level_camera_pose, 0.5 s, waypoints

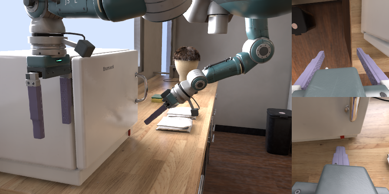R 12 297 929, -71 69 14, 36 18 91, 0. L -181 172 510, 0 100 0, 28 0 96, 80. Camera 384, 0 22 98, 100 -1 0
R503574482429569514536518591000 L455543377500600500528500596080

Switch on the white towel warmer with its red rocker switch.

R501576481428568515536519591000 L455543378500600500528500596080
